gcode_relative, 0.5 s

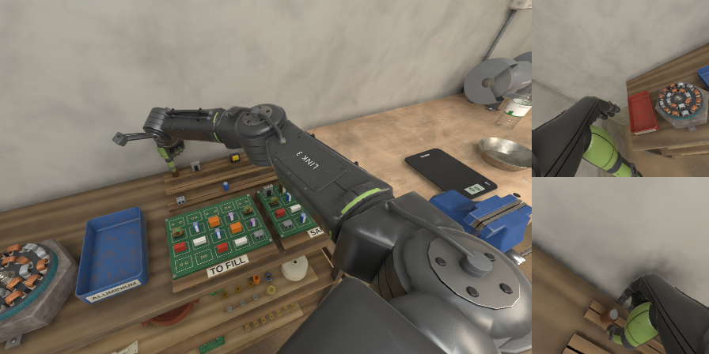R 725 -213 50, -1 0 -100, 95 -31 -1, 23, tips 15 20 124, 15 74 125, 6 43 74, -10 40 66, -21 39 59. L 462 372 329, 0 0 -100, -100 0 0, 96, tips 15 12 123, 21 -106 124, 4 -106 125, -13 -107 122, -28 -104 102. Base. Head -42 43. Camera 86 -53 543, 54 -48 -69, -66 -75 0

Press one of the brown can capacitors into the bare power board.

T1 G91 G1 X0.6 Y1.2 Z-17.0 A0.0 B-0.6 C0.1 S16.2
T1 M100 (thumb) -0.1 4.9 0.0
T1 M100 (index) 0.1 -3.5 0.0
T2 G91 G1 X-0.4 Y-0.2 Z0.2
